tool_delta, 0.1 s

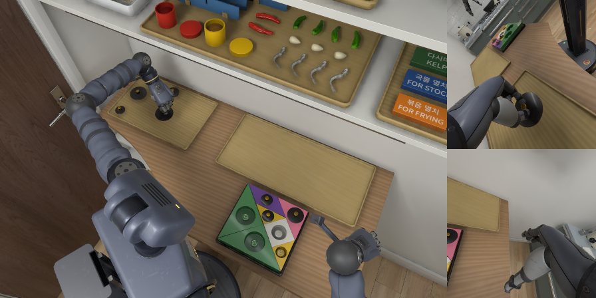R 316 966 249, 0 100 0, 84 0 55, 96, tips 15 -12 123, 21 106 124, 4 106 125, -13 107 122, -28 104 102. L -288 1133 866, -1 100 1, -66 -1 75, 3, tips 15 -33 124, 16 -57 125, 6 -45 63, -10 -42 57, -22 -41 52. Base. Camera 2043, -3 86 51, 100 3 0

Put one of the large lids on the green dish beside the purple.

R500500500t500500500 L505436491501500504497t501489497i502510497m500500500r500499499l500500500 B500500500
